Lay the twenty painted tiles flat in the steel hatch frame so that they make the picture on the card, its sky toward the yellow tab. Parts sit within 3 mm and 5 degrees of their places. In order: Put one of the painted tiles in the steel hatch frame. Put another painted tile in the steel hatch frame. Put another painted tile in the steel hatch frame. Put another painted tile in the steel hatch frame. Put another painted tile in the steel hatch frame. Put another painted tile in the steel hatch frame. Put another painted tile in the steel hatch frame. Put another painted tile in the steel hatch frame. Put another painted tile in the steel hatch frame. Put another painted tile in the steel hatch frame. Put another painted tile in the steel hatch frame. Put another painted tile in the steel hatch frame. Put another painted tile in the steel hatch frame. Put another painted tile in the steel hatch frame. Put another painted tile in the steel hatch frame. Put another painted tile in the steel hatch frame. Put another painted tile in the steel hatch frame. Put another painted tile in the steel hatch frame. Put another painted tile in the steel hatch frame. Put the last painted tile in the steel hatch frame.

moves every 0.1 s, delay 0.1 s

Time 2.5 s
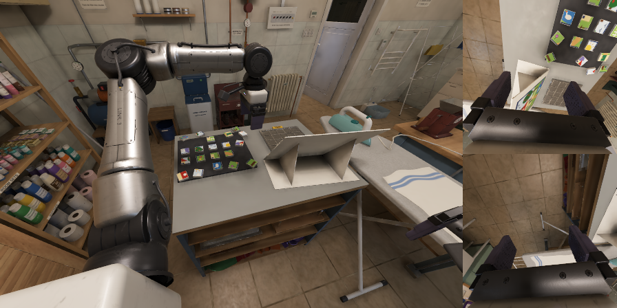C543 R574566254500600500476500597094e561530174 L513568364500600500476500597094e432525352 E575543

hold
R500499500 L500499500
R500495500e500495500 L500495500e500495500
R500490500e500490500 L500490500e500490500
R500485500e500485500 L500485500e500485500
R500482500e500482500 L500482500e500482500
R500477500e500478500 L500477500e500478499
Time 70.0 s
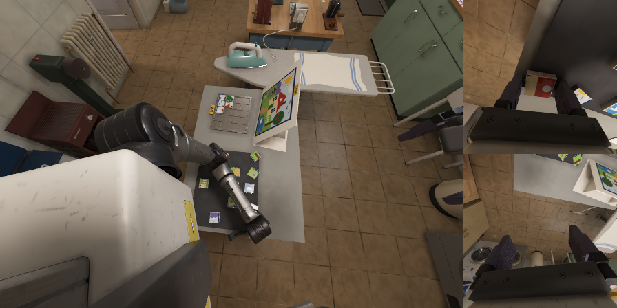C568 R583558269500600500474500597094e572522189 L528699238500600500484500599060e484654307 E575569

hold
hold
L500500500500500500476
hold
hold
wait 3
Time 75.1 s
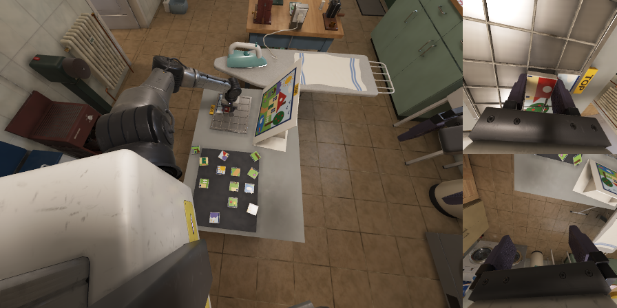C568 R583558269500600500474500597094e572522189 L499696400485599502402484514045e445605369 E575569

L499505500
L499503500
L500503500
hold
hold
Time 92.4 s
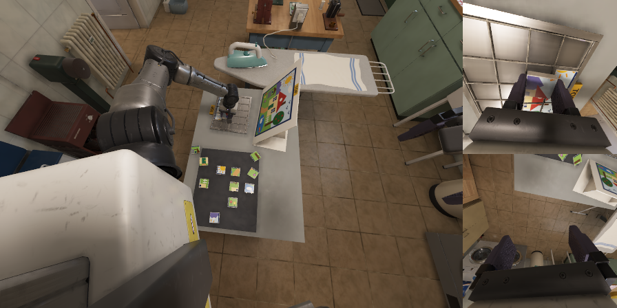C568 R583558269500600500474500597094e572522189 L496693389485599502402485515045e441597372 E575569

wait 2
L502504499
L502508499500499501500
L502510498
L500509500
L499507501
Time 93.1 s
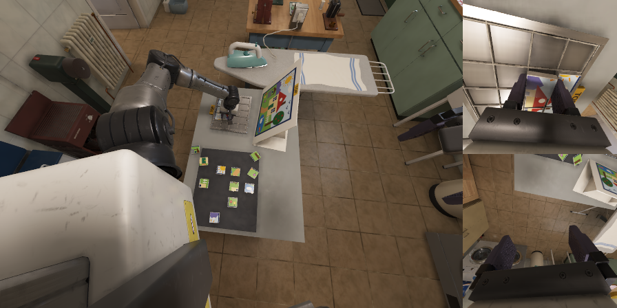C568 R583558269500600500474500597094e572522189 L497696388484599502402484514045e442600371 E575569

L499505500
L499503500
L500503499
hold
hold
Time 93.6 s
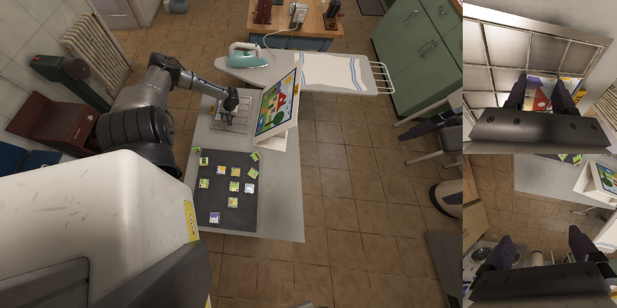C568 R583558269500600500474500597094e572522189 L496698388484599502402484514045e442602370 E575569

L501501499500500500515
hold
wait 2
L500501500
hold
L499499500
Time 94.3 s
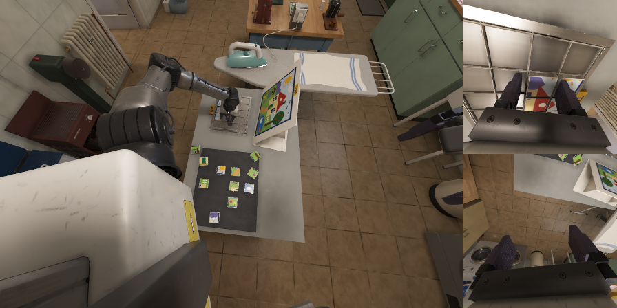C568 R583558269500600500474500597094e572522189 L496699388484599502402484514060e442602370 E575569

L500492496
L499484490500500499500
L498480477
L497481462499499498500
L496486449499499497500
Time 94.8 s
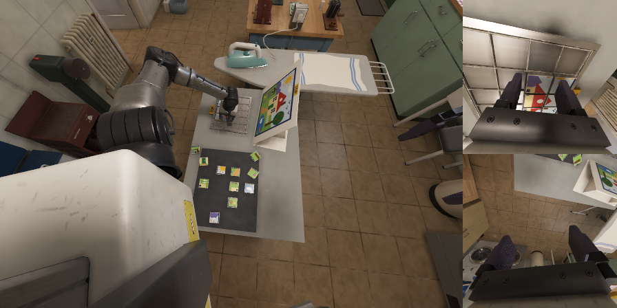C568 R583558269500600500474500597094e572522189 L496692382485599502402485514060e439594372 E575569

L495490442499499497500
L495495438499499497500
L495498437499498496500
L495500437499498496500
L495500438499499497500
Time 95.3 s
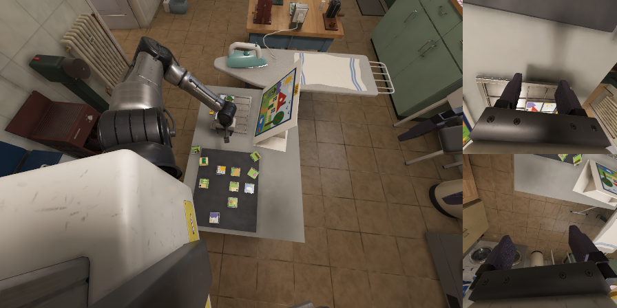C568 R583558269500600500474500597094e572522189 L494689352491600501401491512060e436594372 E575569

L495501438499499497500e495527488
L496501438499499497500e495532485
L496502438499499497500
L496503439499499497500
L495504448500498497500
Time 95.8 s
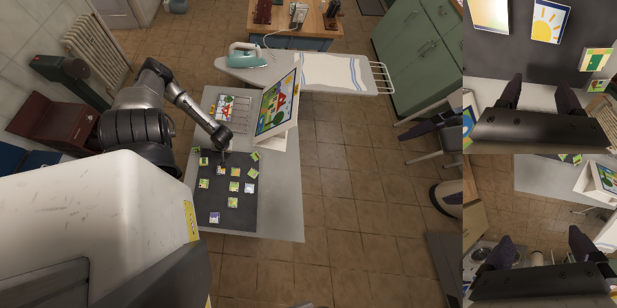C568 R583558269500600500474500597094e572522189 L492689323496600500401496510060e434607366 E575569

L497505461500499497500
L498505477
L499505488
L499504496
L500503499
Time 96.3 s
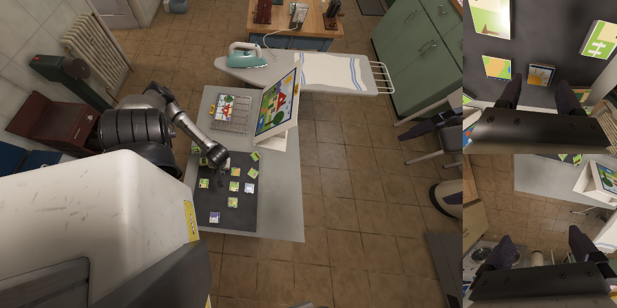C568 R583558269500600500474500597094e572522189 L490692305500600500400500509060e431621356 E575569

L500502500
hold
hold
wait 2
L500507500
L500513501
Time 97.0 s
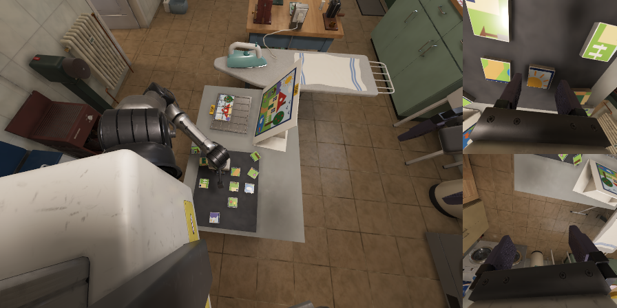C568 R583558269500600500474500597094e572522189 L490692305500600500400500509060e431621355 E575569

L499515500
L499512500
L499509500
L500505500
hold
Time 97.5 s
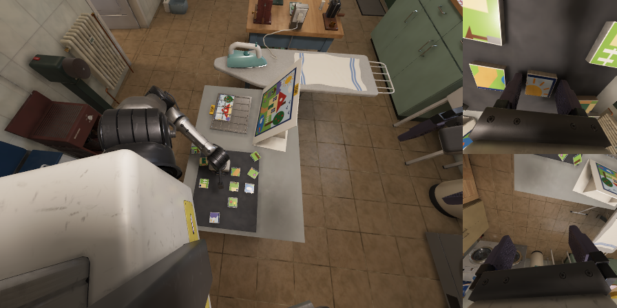C568 R583558269500600500474500597094e572522189 L490699305500600500400500509060e431623353 E575569

hold
hold
L500500500500500500476
hold
hold
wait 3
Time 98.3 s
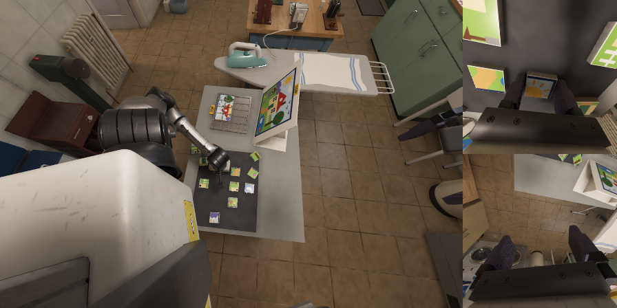C568 R583558269500600500474500597094e572522189 L490699305500600500400500509046e431624353 E575569

hold
hold
L500496503
L500488507
L498482519e502477519
L496481533e502462528
